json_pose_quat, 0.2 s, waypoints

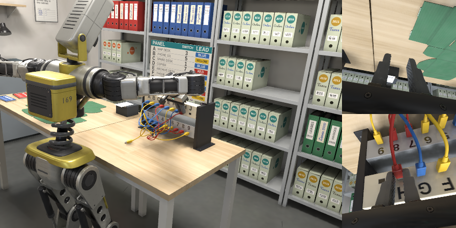R 528 -265 205, 54 -9 -84, 17 99 0, 15. L 379 379 186, 49 -9 -87, 18 98 0, 29. Base. Camera -805 -940 647, 83 46 -30, 50 -86 7
{"right": {"position": [0.528, -0.265, 0.205], "rotation": [0.286, 0.083, 0.954, -0.023], "gripper": 0.015}, "left": {"position": [0.379, 0.379, 0.186], "rotation": [0.257, 0.086, 0.962, -0.022], "gripper": 0.029}, "base": [0.000, 0.000, 0.000]}

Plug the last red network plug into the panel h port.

{"right": {"position": [0.539, -0.268, 0.205], "rotation": [0.288, 0.083, 0.954, -0.023], "gripper": 0.000}, "left": {"position": [0.379, 0.379, 0.185]}}
